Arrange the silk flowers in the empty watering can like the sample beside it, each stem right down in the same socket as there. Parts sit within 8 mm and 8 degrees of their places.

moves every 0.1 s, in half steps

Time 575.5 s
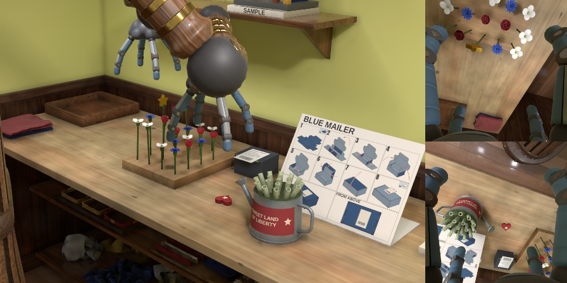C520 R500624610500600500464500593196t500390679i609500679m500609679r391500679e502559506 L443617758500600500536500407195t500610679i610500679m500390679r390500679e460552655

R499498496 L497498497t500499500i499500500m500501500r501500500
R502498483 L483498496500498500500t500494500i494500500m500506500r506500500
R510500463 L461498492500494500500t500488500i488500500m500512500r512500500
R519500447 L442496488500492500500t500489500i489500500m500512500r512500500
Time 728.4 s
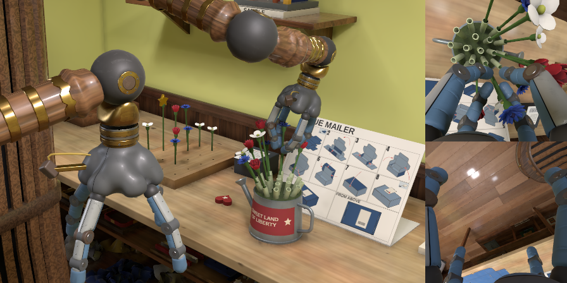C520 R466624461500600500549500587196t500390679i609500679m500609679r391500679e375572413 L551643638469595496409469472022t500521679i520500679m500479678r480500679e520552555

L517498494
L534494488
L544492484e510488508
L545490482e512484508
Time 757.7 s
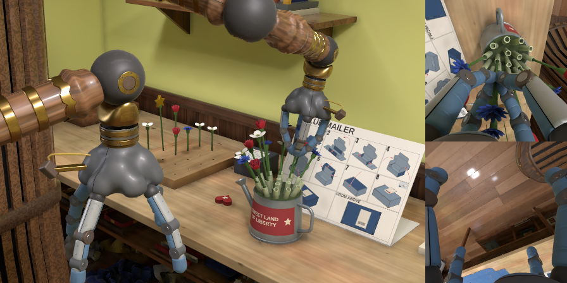C520 R466624461500600500549500587196t500390679i609500679m500609679r391500679e375572413 L560643630483599501492500400000t500509678i511499678m500490678r491500679e517540547

hold
hold
hold
L499500504i491500495m502512494r512500493
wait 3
Lt500496498i495500498m501506497r506500497
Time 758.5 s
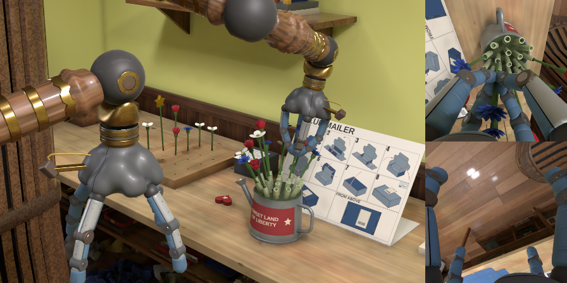C520 R465624461500600500549500587196t500390679i609500679m500609679r391500679e375572413 L560643630483599501492500400001t500510679i511500679m500490679r490500679e518540547

Lt500499500i500499500m500500499r501500500
Lt500501500i501500500m500499500r499500500
Lt500501500i502500500m500498500r499500500
Lt500502499i502500499r498500499
Lt500503499i503500499m500497499r497500499
Lt500509500i508500500m500492500r491500500
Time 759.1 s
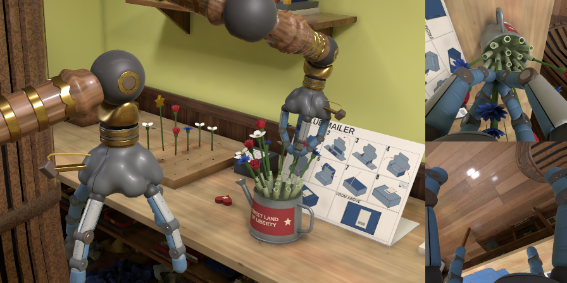C520 R466624461500600500549500587196t500390679i609500679m500609679r391500679e375572413 L560643630483599501492500400007t500513678i514500678m500486679r487499678e518540547

Lm500492500
Li505500501
Lt500502500
hold
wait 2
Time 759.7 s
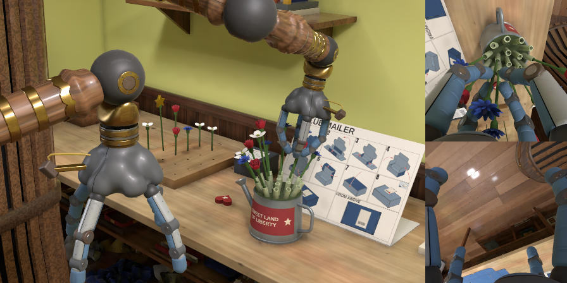C520 R465624461500600500549500587196t500390679i609500679m500609679r391500679e375572413 L560643630483599501492500400022t500520679i520500679m500479679r480499679e518540547

L514498489
L529498475
L536498466
L535496464e499492496
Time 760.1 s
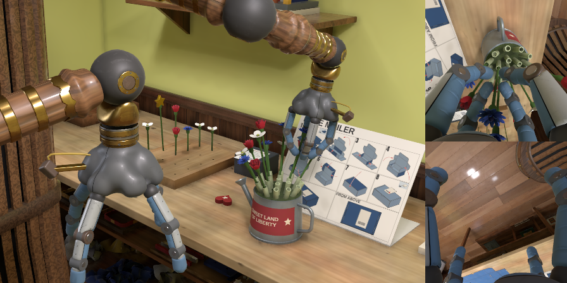C520 R465624461500600500549500587196t500390679i609500679m500609679r391500679e375572413 L565643625483598501492500400022t500520679i520500679m500479679r480499679e517540547

L537492461
L535484464500502498500t500503500i503500500m500498500r497501500
L529454475502504500500m500497500
L519422492504506499500m500498500e499460488
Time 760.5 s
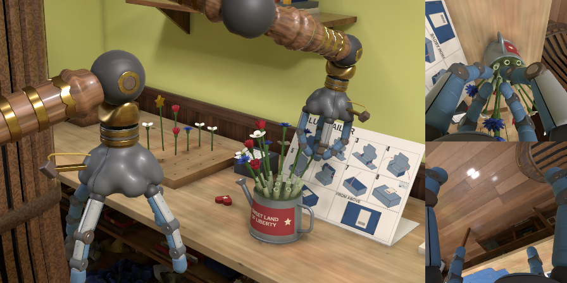C520 R466624461500600500549500587196t500390679i609500679m500609679r391500679e375572413 L573638618483598502490501400025t500523679i522500679m500478679r478500679e516537545

L500410518502506500500t500504500i504500500m500496500r496500500
L478416542502504500500t500503500i503500500m500497500
L461432564502504498500t500505500i505500500m500495500r495500500e510470506
L449448576500504498500t500502500i503500500m500497500r497500500e516476515
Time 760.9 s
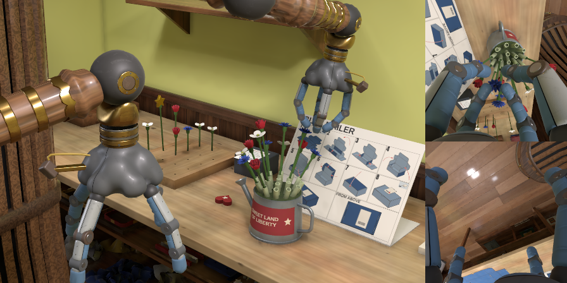C520 R465624461500600500549500587196t500390679i609500679m500609679r391500679e375572413 L570620625485599505486503401033t500527679i526500679m500474679r474500679e517528543

L439466585t500504500i505500500m500495500r495500500e519488521
L435478588500502500500i503500500m500497500r497500500e522498528
L434486590500504500500t500504500i504500500m500496500r496500500e526502533
L431490589500504498500e526504535
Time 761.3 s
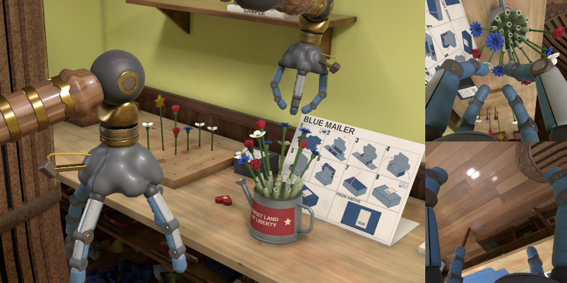C520 R465624461500600500549500587196t500390679i609500679m500609679r391500679e375572413 L556614643486599504484502401041t500531679i530500679m500470679r470500679e522525549

L431496589t500503500i504500500m500496500r496500500e530504543
L431498589500502500500
L429502587500502500500t500503500i503500500m500496500r496500500
L429504587500502498500e531518557
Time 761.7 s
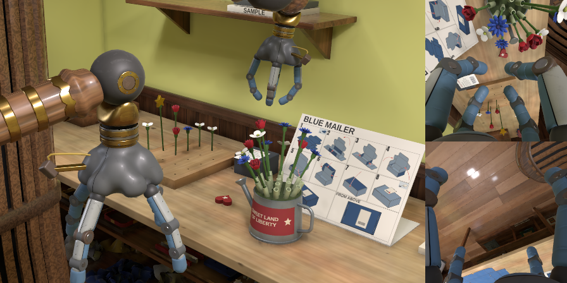C520 R465624461500600500549500587196t500390679i609500679m500609679r391500679e375572413 L541614662487599504482502402048t500534679i534500679m500466679r466500679e529527560

L431506587500502498500e533514567
L431506587500502498500e532516573
L431508587500502498500e531514577
L429508587500502498500e528518582
